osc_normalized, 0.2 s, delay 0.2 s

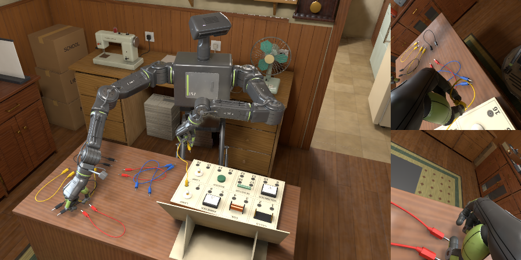R 662 -458 820, 0 0 -100, 80 -59 0, 12, tips 17 28 106, 17 66 107, 6 43 74, -10 40 66, -22 39 60. L 359 -43 938, 10 19 -98, 21 96 21, 0, tips 15 -36 124, 16 -57 126, 7 -45 63, -10 -42 57, -22 -41 51. Base. Camera 1494 65 1827, -81 -6 -58, -8 100 1

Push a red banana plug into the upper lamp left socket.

[0.000, 0.000, 0.000, 0.000, 0.000, 0.000, 0.76, 0.000, 0.000, 0.000, 0.000, 0.000, 0.000, 0.000, 0.000, 0.000, 0.000, 0.000, 0.000, 0.000, 0.000, 0.000, -0.008, 0.095, -0.011, -0.119, 0.004, 0.379, 1.00, 0.000, 0.000, 0.000, 0.000, 0.000, 0.000, 0.000, 0.000, 0.000, 0.000, 0.000, 0.000, 0.000, 0.000, 0.000, 0.000, 0.000, 0.000]
